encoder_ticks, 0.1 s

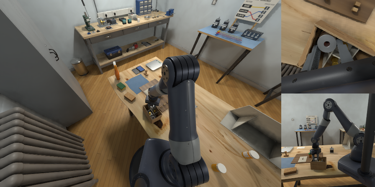R joints -29 49 99 -5 28 35, 439 198 87, 9 0 -100, -2 -100 0, 39. Torso joints 572. Base. Camera 13 176 810, 58 17 -79, 28 -96 0
1720,2604,3170,1986,2370,2442,39,572,0,0,2048

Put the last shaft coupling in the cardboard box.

1720,2606,3170,1986,2368,2443,1,572,0,0,2048
